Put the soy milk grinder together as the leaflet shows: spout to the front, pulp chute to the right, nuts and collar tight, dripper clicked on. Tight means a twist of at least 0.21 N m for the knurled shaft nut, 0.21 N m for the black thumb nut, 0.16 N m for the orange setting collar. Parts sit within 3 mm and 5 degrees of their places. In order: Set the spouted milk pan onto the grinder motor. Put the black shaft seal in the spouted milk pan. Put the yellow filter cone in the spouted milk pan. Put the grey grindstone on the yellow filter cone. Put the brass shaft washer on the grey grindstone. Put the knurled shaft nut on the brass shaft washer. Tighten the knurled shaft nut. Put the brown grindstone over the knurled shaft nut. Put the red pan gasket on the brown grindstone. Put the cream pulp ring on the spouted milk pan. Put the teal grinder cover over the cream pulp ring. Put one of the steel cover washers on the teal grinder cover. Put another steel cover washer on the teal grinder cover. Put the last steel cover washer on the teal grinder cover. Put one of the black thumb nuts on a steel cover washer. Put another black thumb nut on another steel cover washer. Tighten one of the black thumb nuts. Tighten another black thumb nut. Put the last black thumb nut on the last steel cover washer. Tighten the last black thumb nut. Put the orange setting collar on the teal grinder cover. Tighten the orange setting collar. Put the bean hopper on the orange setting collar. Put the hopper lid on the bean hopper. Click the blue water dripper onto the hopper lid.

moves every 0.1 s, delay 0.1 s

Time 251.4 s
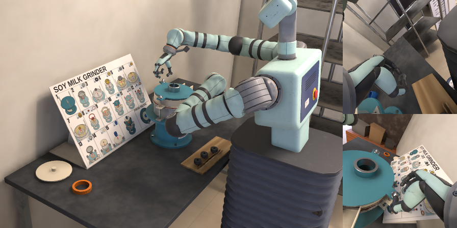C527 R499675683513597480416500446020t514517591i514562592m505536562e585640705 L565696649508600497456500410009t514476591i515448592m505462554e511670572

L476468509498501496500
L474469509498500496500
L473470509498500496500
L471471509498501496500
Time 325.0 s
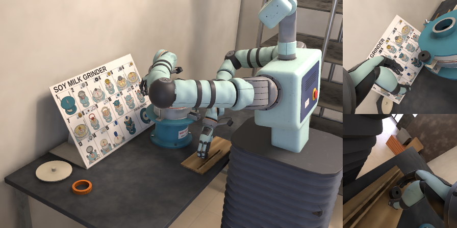C527 R546733616500600500449500414042t513512604i520567605m506567605e582655697 L485669620500600499567500425040t513487604i520435606m505435605e499624528

hold
Rt500503500i500497500m500498500
Rt500505500i500495500m500495500
Ri500495500
Rt500504501i500495500m500495501
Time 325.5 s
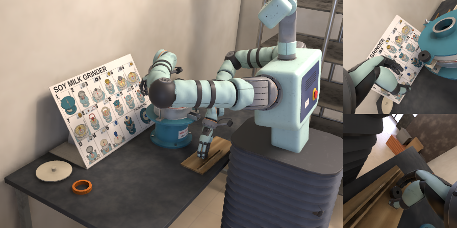C527 R546733616500600500449500414036t513515604i520564605m506564605e582655697 L485669620500600499567500425040t513487604i520435606m505435605e499624528

Rt500503500i500495500m500496500
Rt500503500i500495500m500495500
Rt500504500i500495500m500495500
Rt500499500i500495500m500495500
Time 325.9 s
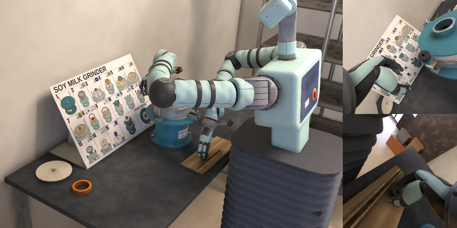C527 R546733616500600500449500414028t513518604i520558606m506559605e582655697 L485669620500600499567500425040t513487604i520435606m505435605e499624528

Rt500503499i500498499m500499499
Rt501510498i499496499m499497498
Rt501517496i499495498m499495498
Rt501517496i499493498
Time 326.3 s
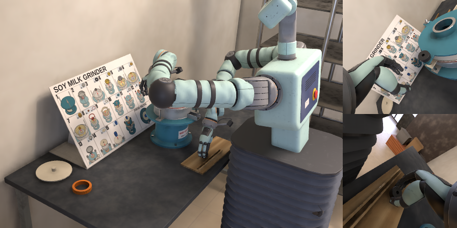C527 R546733616500600500449500414026t513519604i520556605m505558605e582655697 L485669620500600499567500425040t513487604i520435606m505435605e499624528

Rt501516496i499491498m500493498
Rm500492498
hold
hold
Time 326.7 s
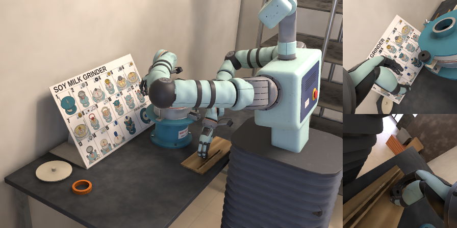C527 R546733616500600500449500414024t513520604i520556606m505557605e582655697 L485669620500600499567500425040t513487604i520435606m505435605e499624528

hold
R501490500 L499498514
R501481500 L496498529
R501474501 L494499541
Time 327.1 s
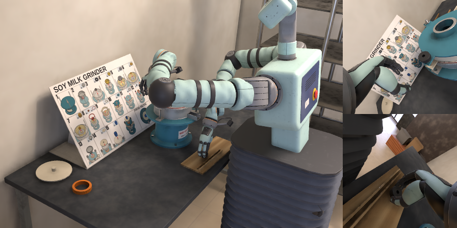C527 R546731616500600500449500414024t512520604i520556606m505557605e581653697 L484669624500600499567499425040t513487604i520435606m505435605e498625535

R501470500 L493498547
R501471500 L493498548
R502476500e495477501 L493498546
R502486499 L495498539
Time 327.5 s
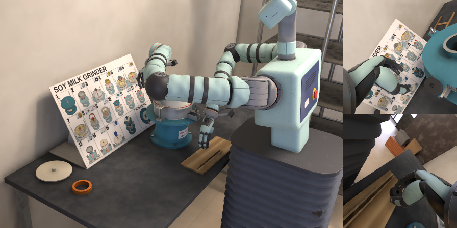C527 R546719616500600500449500414024t512520604i520556606m505557605e580643699 L480669644501600499567498425040t513487604i520435606m505435605e496627555

L496499529
L498498516
hold
L501498500
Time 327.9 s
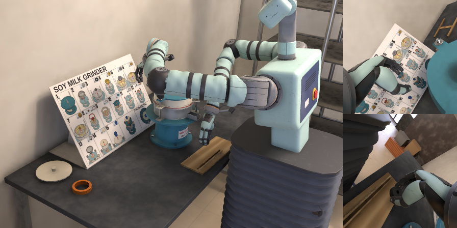C527 R546717616500600500449500414024t512520604i520556606m505557605e579642699 L478669655500600499567499425040t513487604i520435606m505435605e497628563

hold
B500500501
B500503508
B499507522
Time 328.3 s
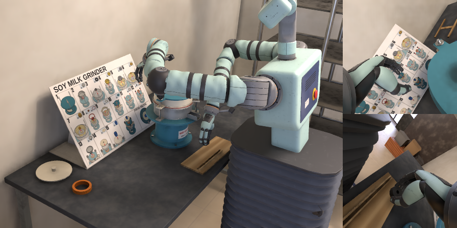C527 R546717616500600500450500414024t512520604i520556606m505557605e578642698 L478669654500600499567499426040t513487604i520435606m505435605e497628561

B498512537
B497517550
B496520560
B495522567
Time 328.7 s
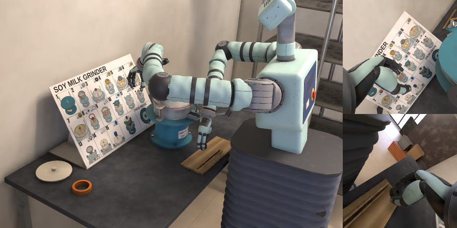C527 R541717601500600500461500408024t512520604i520556606m505557605e560642684 L468669631500600499576499435040t513487604i520435606m505435605e500628537

B495523569
B496522567
B496520561
B496517552
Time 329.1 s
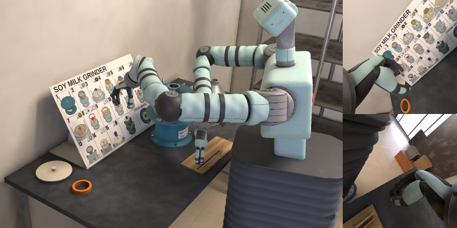C527 R537717574500600500481500402024t512520604i520556606m505557605e539642661 L460669588500600499588500452040t513487604i520435606m505435605e510628505

B498513539
B499508525
hold
hold
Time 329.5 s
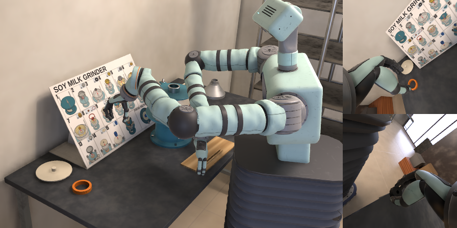C527 R537717561500600500491500400024t512520604i520556606m505557605e532642651 L459669567500600500592500461040t513487604i520435606m505435605e515628493

hold
hold
hold
hold
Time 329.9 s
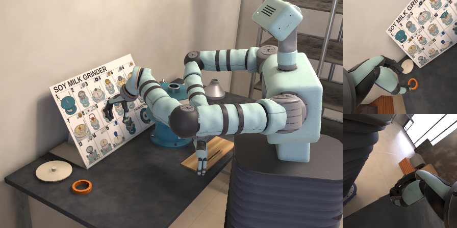C527 R537717562500600500491500400024t512520604i520556606m505557605e532642651 L459669568500600499592500461040t513487604i520435606m505435605e515628493

hold
hold
R501497502
R498490510500502500500
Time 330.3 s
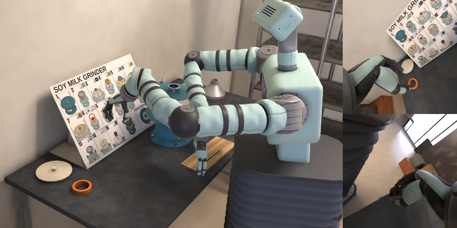C527 R537717562500600500491500400024t512520604i520556606m505557605e532642651 L459669568500600499592500461040t513487604i520435606m505435605e515628493

R495481519500504500500
R493472529500505500500
R491467538500506500500
R490465542500506500500
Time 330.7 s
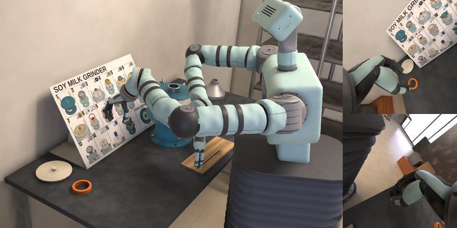C527 R534708572500600500484500401024t512520604i520556606m505557605e536630663 L459669568500600499592500461040t513487604i520435606m505435605e515628493

R489466543500505500500
R489467543500505499500
R488468543501506499500
R488470544501506500500
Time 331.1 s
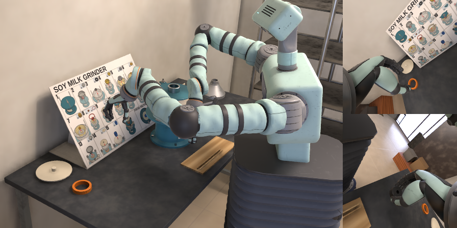C527 R528694591500600499476499403024t512520604i520556606m505557605e548612678 L459669568500600499592500461040t513487604i520435606m505435605e515628493

R488471545500505500500
R487472546500505499500
R487473547501506499500
R487475548501506500500
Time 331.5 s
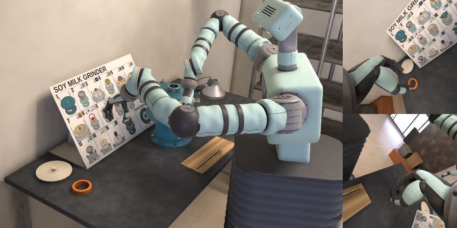C527 R522682611500600499468499405024t512520604i520556606m505557605e566606690 L459669568500600499592500461040t513487604i520435606m505435605e515628493

R487477548501505500500
R486478549500506499500
R486479549500506499500
R486481549501506500500
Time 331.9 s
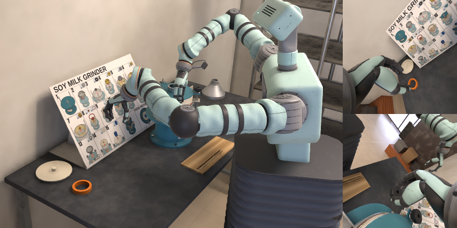C527 R515672632500600499459499409024t512520604i520556606m505557605e580607697 L459669568500600499592500461040t513487604i520435606m505435605e515628493

R485483551501506500500
R485486552501506500500e509499502
R485488551500507500500t502515496i498490497m500493497e505499501
R485490551500507500500e500500500
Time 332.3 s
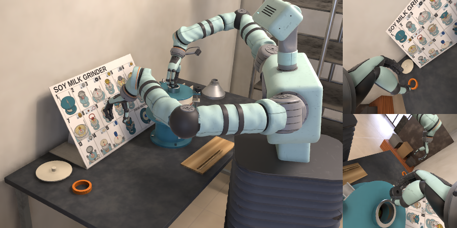C527 R508666655500600499451499413024t512520604i520556606m505557605e585607699 L459669568500600499592500461040t513487604i520435606m505435605e515628493

R486494552501507500500e496503500
R486500549501507500500
R488505544501507500500
R492509529501505500500
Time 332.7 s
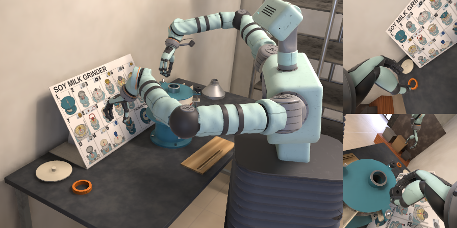C527 R501665677500600499442499418024t513520604i519556605m505556605e584609699 L459669568500600499592500461040t513487604i520435606m505435605e515628493

R496512514502504500500
R499507505
hold
hold
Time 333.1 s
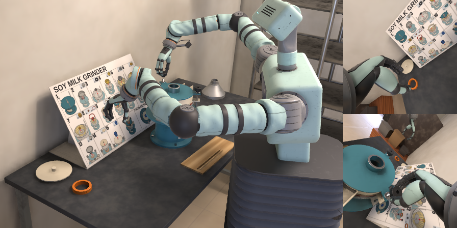C527 R499669683500600500439500421024t513520604i519556605m505556605e582610699 L459669568500600499592500461040t513487604i520435606m505435605e515628493

hold
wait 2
R500498497
hold
R501498497
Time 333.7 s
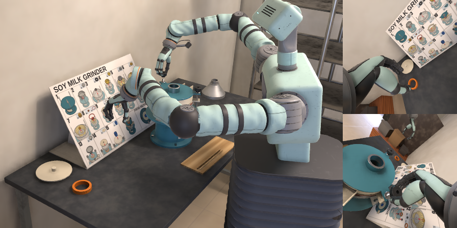C527 R499669683500600500439500421024t513520604i519556605m505556605e582610699 L459669568500600499592500461040t513487604i520435606m505435605e515628493

Rt500516496i499491497
hold
hold
R501501499
